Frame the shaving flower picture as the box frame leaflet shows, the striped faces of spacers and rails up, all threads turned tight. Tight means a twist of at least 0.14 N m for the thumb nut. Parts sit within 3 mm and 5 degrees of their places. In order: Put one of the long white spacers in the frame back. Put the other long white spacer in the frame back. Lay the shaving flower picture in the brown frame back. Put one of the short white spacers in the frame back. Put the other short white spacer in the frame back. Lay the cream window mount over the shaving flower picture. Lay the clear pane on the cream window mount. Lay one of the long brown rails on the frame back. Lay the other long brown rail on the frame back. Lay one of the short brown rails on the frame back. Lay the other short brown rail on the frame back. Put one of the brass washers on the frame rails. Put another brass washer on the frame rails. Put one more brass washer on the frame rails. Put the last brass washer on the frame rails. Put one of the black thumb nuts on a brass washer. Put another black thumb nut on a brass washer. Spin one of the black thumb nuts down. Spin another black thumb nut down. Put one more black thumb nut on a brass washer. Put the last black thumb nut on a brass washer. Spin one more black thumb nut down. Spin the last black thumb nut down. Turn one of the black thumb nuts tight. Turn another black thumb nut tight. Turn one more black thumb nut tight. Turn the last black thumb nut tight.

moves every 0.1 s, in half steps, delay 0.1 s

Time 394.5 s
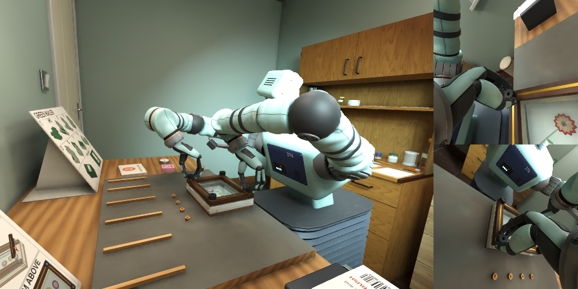C511 R481563415500600500598500481014t512526604i520552605m505553606e475529486 L526563394500600500427500568014t514475604i520448606m505448605e547503352

R502498502498606500500 L502498502500608502500
R502496502498582500500t501506499i499496499m500497499 L502498502500582502500t500493498i499504499m500502499
R502496502498538498500t500499500i500499500m500499500 L502496502500540500500t500501500i500501500m500501500
R500498500500510500500i500501500m500501500 Li500499500m500499500
Rt500499500i500502500m500502500 Lt499502500i500499500m500498500
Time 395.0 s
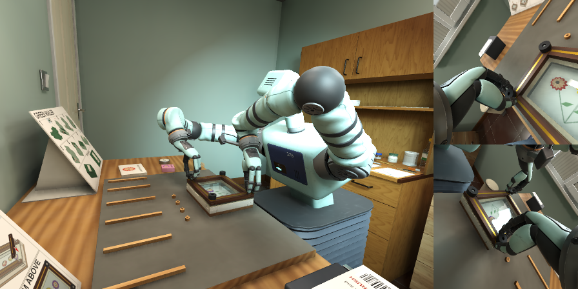C511 R481562416501600500572499430016t512524604i521553606m505554606e473536499 L526562394501600499476501597016t514476605i521447606m505448606e550495356

R502498502500474502500t500498500i500502500 L502498502500476502500t499502500i500498500m500497500
R502498502500432502500t500497500i500502500m500503500 L500498502500434502500t500503500i500497500m500497500
R502500500500404500500t500492500i499509499m500509499 L500498500500404500500t500508500i500490499m500492500
R504498497500394500500i499507499m500509499 L502500498500396500500t500506500i500489498m500492499
R504496499500394502500m501506499 L504498499500396502500t499504500i499493499
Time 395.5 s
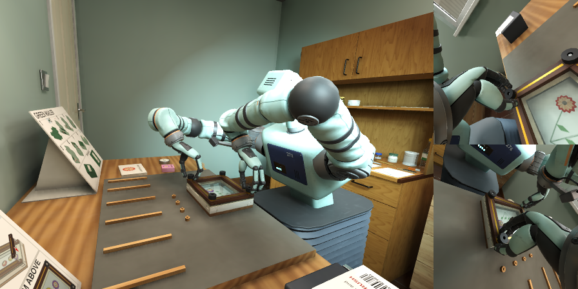C511 R481563416501600500599499487031t512518604i520561605m505562605e475529485 L526563394500600499423500564031t513483605i521439605m505440606e547503352

R506496501500394502500t501498500i500502500m501501500 L506498501500394502500i499498500
R506496501500394502500 L504498501500394500500i499501500e510590443
R504496501500394502500 L502498500500396500500i500502500
R502496502500392502500m500499500 L502498500500396500500
R502496502501394504500 L502498502500394500500
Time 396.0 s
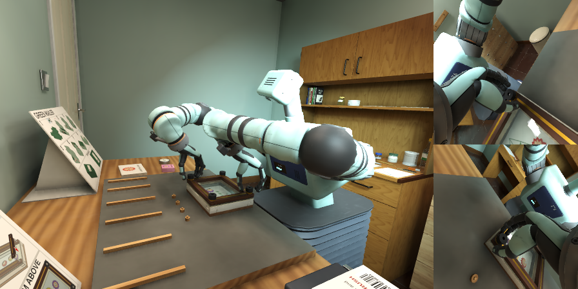C511 R481563415501600499571500570034t513516604i520563605m506563605e485514468 L526562394500600500402499478035t513484605i520437605m505437605e549521340

R503496504501394504500 L502498502500394500500
R503496506500394502500 L502498502500394500500
R503496504500394500500 L503498504500394500500
R501498504500394502500e505474517 L501498504500396500500
R501498504500394502500 L500498502500394500500e578502470
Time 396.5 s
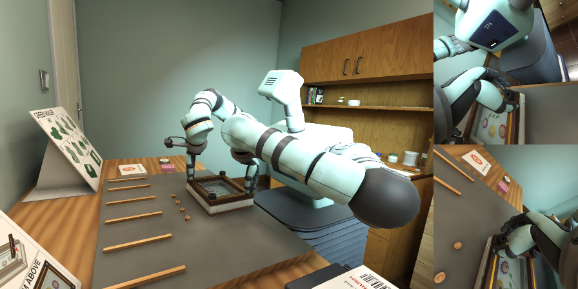C511 R481563415500600500467500595034t513516604i520563605m506563605e495499464 L526563393499600499477499403034t513484605i520438605m505437605e570537325

R500496502500394500500 L501498504500394500500
R502494502500420500500 L503494504502420500500
R503498504500464500500 L503496504502462500500
R500498502
hold
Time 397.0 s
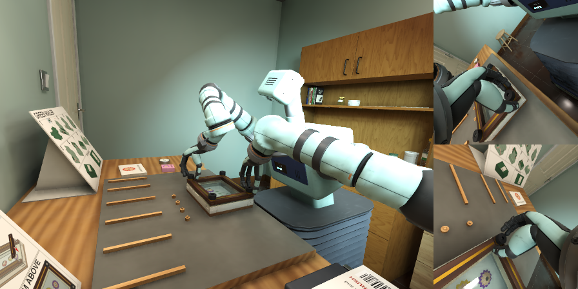C511 R481562416500600500421500561034t513516604i520563605m506563605e494495471 L526562394499600500534500406034t513484605i520438605m505437605e582534321

hold
Rt500504500i500496500m500495500 Lt500495500i500504500m500504500
hold
R501498504498500500500t500504500i500496500m500495500 Lt500495500i500504500m500504500
Rt500504500i500496500m500495500 Lt500495500i500504500m500504500
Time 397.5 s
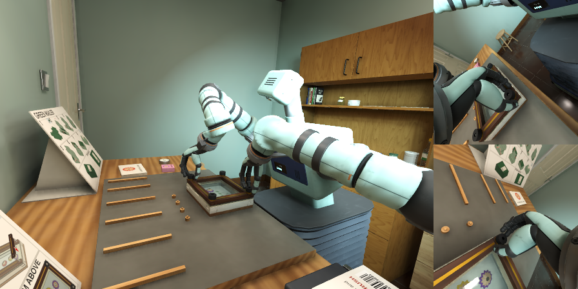C511 R481562415500600500421500562028t513519604i520560605m506559605e494495471 L526563394500600500534500406027t513480605i520441605m505440605e582534321

Ri500496500m500495500 Lt500495500i500504500m500504500
Rt500504500i500496500m500495500 Lt500495500i500504500m500504500
Rt500504500i500496500m500495500 Lt500496500i500504500m500504500
Rt500504500i500496500m500499500 Lt500500499i500504500m500504500
Rt500499500i500496500m500500499 Li500505500m500504500
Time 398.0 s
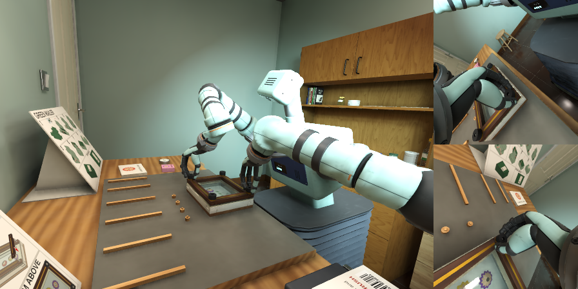C511 R481563415500600500421500561018t513524605i520554605m506554606e493495471 L526563394500600500534500406017t513476605i520446605m505445605e582534321

R502496502500508500500i500495500 L500496502500508500500t500496499i500501500m500501500
R500496502500546500500t500504499i499499500m500496499 L500498502500544500500t501490498i499502499m500502499
R500498502500584500500t500509498i499497499m499494499 L500498502500584500500t501486497i499504498m500504498
R500500502500602500500 L500498502500602500500t501486496i499505498
R503498504500606500500t501508498i499496498m500495498 L501498504500606500500i499506498
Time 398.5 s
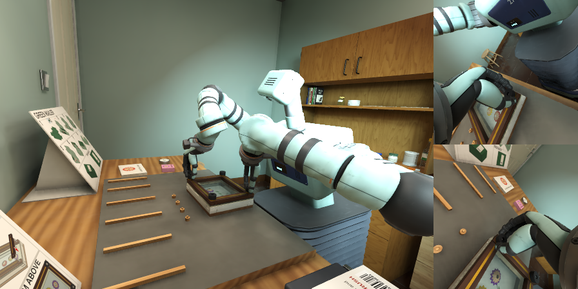C511 R481562415500600500455500589016t512524604i520552606m505553606e495497466 L526563393500600500491500400015t513474604i520446605m505446605e575536323

R503498504500606500500t502509498m500494497 L501496504498608500500m500505498
R502498502500604498500t502510497i499495498m500493497e478550490 L503496504498608500500
R502498502498604500500t502511497i499494498 L503496506498606500500t500489497
R501498504498604500500 L503496504498606500500
R503498504500604500500t501510497m500492497 L503496504498606500500
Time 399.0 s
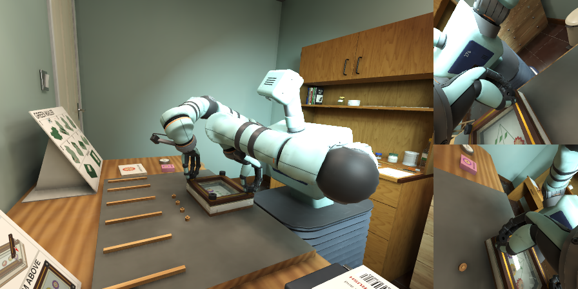C511 R481562415500600499552501585015t513525604i520553605m505553605e491507462 L526563393499600500410500455015t514474604i520447605m505446605e555529333

R503500504500604500500 L503496504498606500500
R503500504500606498500 L503498504498606500500
R501498504500606498500 L503498504498606500500
R501498504498606500500 L504496501498606500500
R500498502498606500500 L504496501498606500500
